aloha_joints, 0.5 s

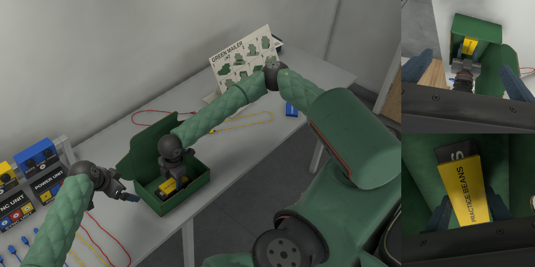R joints 80 24 -99 107 77 -80 -4, 663 54 35, -1 0 -100, -100 4 1, 54. L joints 103 69 -110 120 117 -56 -53, 648 271 217, -1 -58 -82, 100 -2 1, 110. Torso joints 685. Base. Camera -109 674 1296, 50 -50 -71, -71 -70 0
[1.802, 1.212, -1.925, 2.086, 2.046, -0.979, -0.920, 1.00, 1.401, 0.427, -1.730, 1.867, 1.350, -1.398, -0.064, 0.49, 0.685, 0.000, 0.000, 0.000]

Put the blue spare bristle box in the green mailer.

[1.802, 1.212, -1.925, 2.087, 2.045, -0.979, -0.920, 1.00, 1.417, 0.432, -1.716, 1.885, 1.368, -1.416, -0.056, 0.69, 0.685, 0.000, 0.000, 0.000]
